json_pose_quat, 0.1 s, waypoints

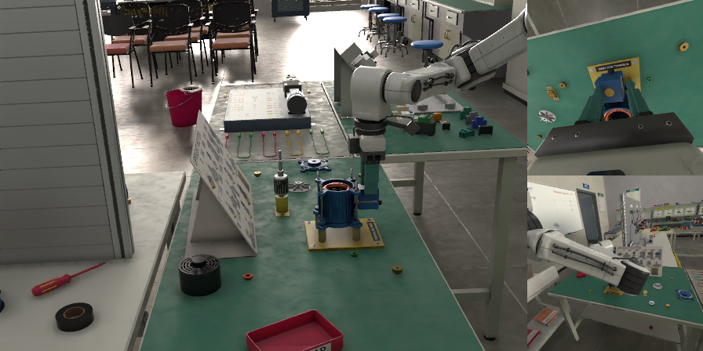R 682 -123 864, 1 -2 -100, 2 100 -2, 41. Base. Camera 917 1109 1369, 0 -93 -36, -100 2 -5
{"arm": {"position": [0.682, -0.123, 0.864], "rotation": [0.003, 0.008, 1.000, -0.012], "gripper": 0.041}, "base": [0.000, 0.000, 0.000]}

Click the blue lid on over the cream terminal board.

{"arm": {"position": [0.682, -0.120, 0.857], "rotation": [-0.001, 0.005, 1.000, 0.000], "gripper": 0.040}}
